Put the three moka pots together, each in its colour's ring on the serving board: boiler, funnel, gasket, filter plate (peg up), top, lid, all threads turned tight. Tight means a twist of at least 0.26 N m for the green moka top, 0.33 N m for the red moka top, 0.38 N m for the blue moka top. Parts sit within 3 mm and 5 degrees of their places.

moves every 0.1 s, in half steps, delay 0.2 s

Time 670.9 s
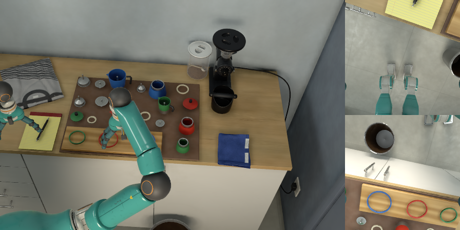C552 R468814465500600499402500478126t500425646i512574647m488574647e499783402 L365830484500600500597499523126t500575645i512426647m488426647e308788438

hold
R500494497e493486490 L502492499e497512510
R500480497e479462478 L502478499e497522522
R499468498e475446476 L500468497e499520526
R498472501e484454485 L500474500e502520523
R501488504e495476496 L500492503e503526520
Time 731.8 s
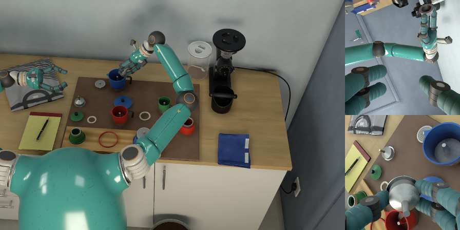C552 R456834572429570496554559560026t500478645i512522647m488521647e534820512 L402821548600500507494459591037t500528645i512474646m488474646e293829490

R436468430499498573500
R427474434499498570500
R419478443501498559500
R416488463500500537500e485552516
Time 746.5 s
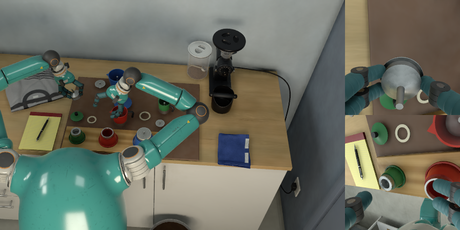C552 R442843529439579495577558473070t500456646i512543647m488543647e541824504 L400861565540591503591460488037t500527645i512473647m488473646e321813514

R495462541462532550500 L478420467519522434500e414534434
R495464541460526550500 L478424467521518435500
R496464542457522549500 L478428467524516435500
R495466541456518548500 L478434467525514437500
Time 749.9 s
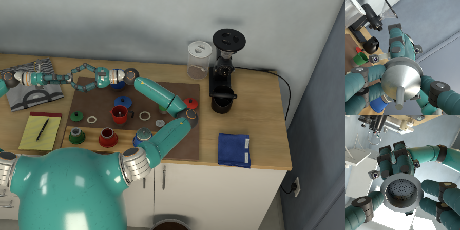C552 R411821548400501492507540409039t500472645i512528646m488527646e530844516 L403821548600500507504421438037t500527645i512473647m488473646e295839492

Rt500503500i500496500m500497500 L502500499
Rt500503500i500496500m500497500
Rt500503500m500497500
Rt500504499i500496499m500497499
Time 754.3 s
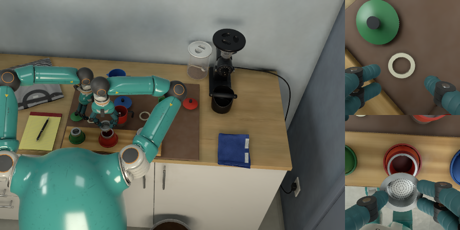C552 R444850511500600500600500506032t500475645i512524646m488524646e516809522 L422873546500600500566500575050t500534646i512467647m488468646e355798520

R503548518 L499544498t500495500i500505500m500505500
R501542512 L499532498i500502500m500502500
R499536506500500500500 L499524498t500493498i500505499m500505499
R500532500 L499516498t500497500i500502500m500502500
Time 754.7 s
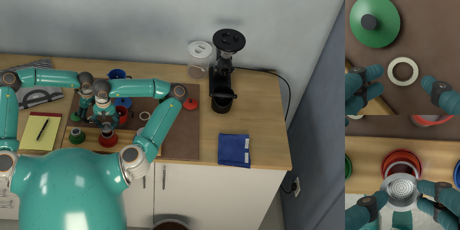C552 R445858514500600500600500506032t500475645i512524646m488524646e517814523 L422880546500600500566500575042t500530646i512471647m488471647e355801521

R500526500 L500508500t500500501m500501500
R500522500 Lt500502501
R500516500 Lt500502500
R500514500
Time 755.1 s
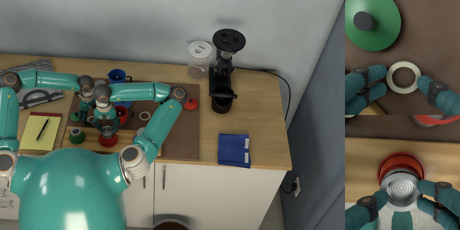C552 R445865514500600500600500506032t500475645i512524646m488524646e518819523 L421884546500600500566500575036t500526646i512474647m488474647e355803522

R500508500
hold
Rt500505498i500496499
Rt500506498m500495499
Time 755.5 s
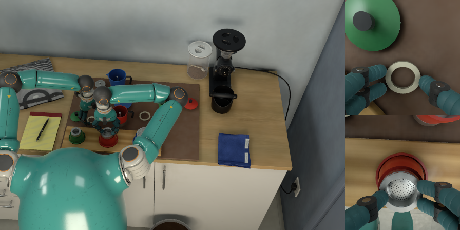C552 R445867514500600500600500506032t500475645i512524646m488524646e518820524 L422884546500600500566500575037t500528645i512474647m488474647e355803522

Rt500507498i500495499 Lt500496500i500504500m500504500
R500500500t500503499i500498499m500498499 L500500500500502500500t500488500i500512500m500511500
R500498500500502500500t500497500i500503500m500503500 L500500500500504500500t500497499i500502499m500502499
R500496500t500493501i500507501m500507501 Lt500498500i500502500m500502500
R500494500t500492501i500507501m500508501 Lt500495500i500501500m500505500
R500490500m500505501 Lt500496500i500499500m500504500
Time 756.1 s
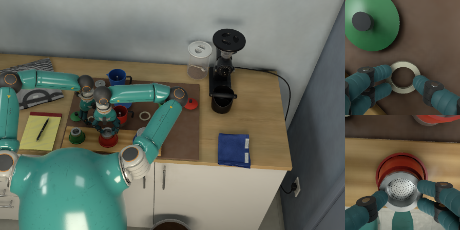C552 R445867514500600500600500505036t500473645i512526646m488526646e518820524 L422883546500600500567500574026t500522645i512479646m488479646e355803522

R504486502m500502500 Lt500496500m500505500
R516476515t500499500 Lt500499499i500502499m500502499
R534470530500498500500 L499496498t500495498i500505499m500505498
R560476551e558492460 L495466486498498501500t500492497i500507498m500507497
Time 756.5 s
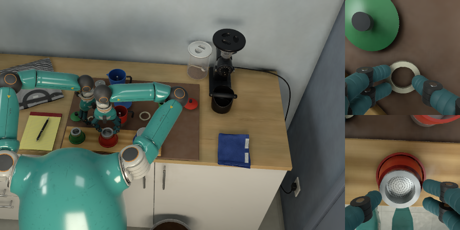C552 R446864516500600500600500505047t500467646i512531647m488531647e520818522 L422883546500600500567500574023t500520646i512479646m488480647e355803522

R579486566e569496445 L491430472500496500500t500491497i500507498
R576498563 L484412447500498500500m500507498
R561506549 L476412426
R534504530 L470416415
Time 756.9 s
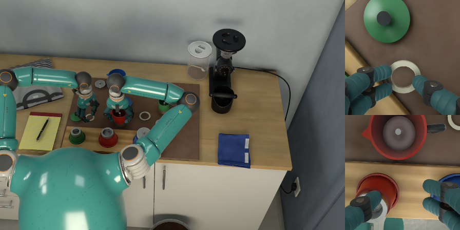C552 R461860528500600500600500506047t500467646i512531647m488531647e532817513 L420871539500600500566500575023t500520645i512480646m488481647e350795518

L469422411e458444454
R500500500 L472434419e465452456
L476450433
L487472462
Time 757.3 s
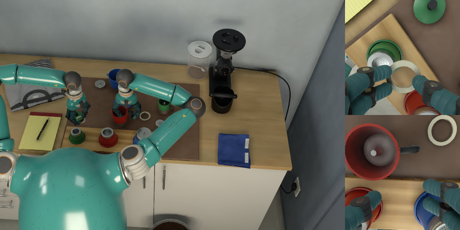C552 R465861532500600500600500506047t500467646i512531647m488531647e535818510 L413854520500600500566499575023t500520645i512480646m488481647e341783508

L496492488
hold
hold
L496528505
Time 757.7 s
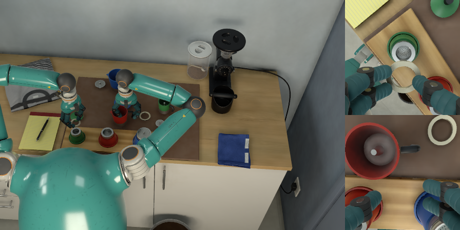C552 R465861532500600500600500506047t500467646i512531647m488531647e535818510 L412850515500600500566500575023t500520645i512480646m488481647e339781506

L492554509
L492558509
L493550508
L495540504
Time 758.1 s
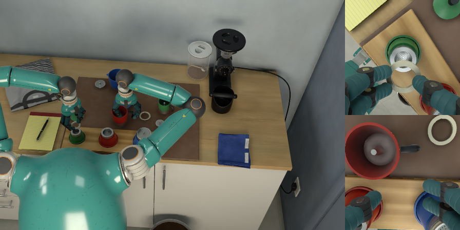C552 R465861532500600500600500506047t500467646i512531647m488531647e535818510 L410859517500600500566500575023t500520645i512480646m488481647e338785509

L498530501
L500524500e505502504
L500518500
L500508500
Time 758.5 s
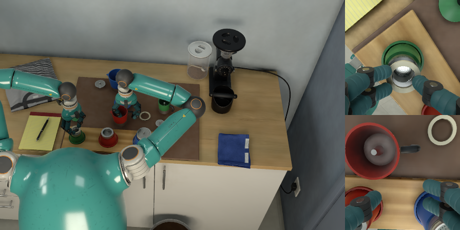C552 R465861532500600500600500506047t500467646i512531647m488531647e535818510 L410867517500600500566500575023t500520645i512480646m488481647e339788511

hold
hold
R492490536500476500500t500492500i500508500m500508500 Lt500493497i500506498m500506498
R482480573500452500500t500484500i500517500m500517500e463502537 L500498500500502500500t500498499i500501500m500501499
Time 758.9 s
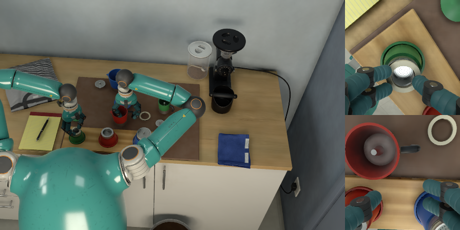C552 R465861532500600500600500506047t500467646i512531647m488531647e535818510 L410867517500600500566500575023t500520645i512480646m488481647e339788511

R475476595499440498500t500479500i500522500m500522500e449488542 L498496501t500505500i500496500m500495500
R474474606499432498500e442476540 L498494501t500507500i500494500m500493500e500496497
R473480612500428500500e437478539 L500492500t500508500e499498498
R473490612502428499500e432484540 L502488499t500504500
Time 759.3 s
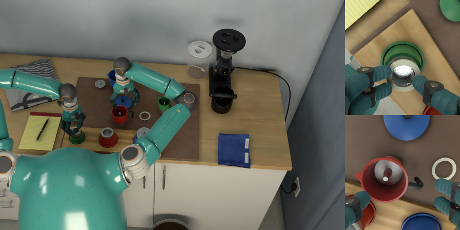C552 R461857548500600499591500541081t500451646i512548647m488548647e528818516 L410867517500600500567500575026t500521645i512478646m488479646e339787511

R474494613503428500500e427486536 L500476500e499494496
R476498612503428500500e420494536 L500470500501498502500e497488490
R475508605502430499500e415502533 L500478500
R476512599502434499500
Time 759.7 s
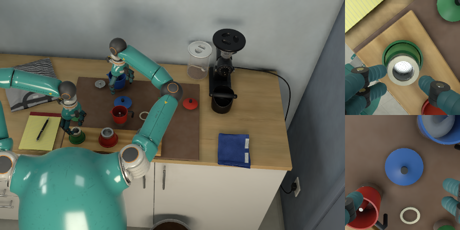C552 R454855576500600499551501586092t500445646i512554647m488554647e508814527 L410862517500600500566500575036t500527645i512474646m488474647e339786509

R478514591503442500500
R481516579503452500500
R487510554503466500500
R495504524502484499500
